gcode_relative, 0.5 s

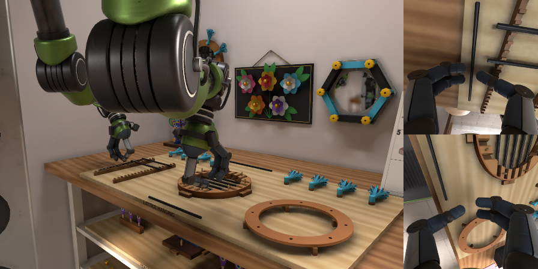R 322 -68 821, 31 0 -95, 95 0 31, 17, tips 0 -18 129, 12 16 130, -12 16 131. L 413 462 768, 0 3 -100, 4 -100 -3, 16, tips 0 17 129, 12 -16 131, -12 -16 131. Base. Camera -181 -543 1048, 70 70 -17, 70 -71 -2

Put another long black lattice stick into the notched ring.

T1 G91 G1 X-0.5 Y0.0 Z-0.4 A0.0 B0.0 C0.0 S17.0
T2 G91 G1 X-2.0 Y0.1 Z-12.2 A1.3 B-0.2 C1.3 S16.6
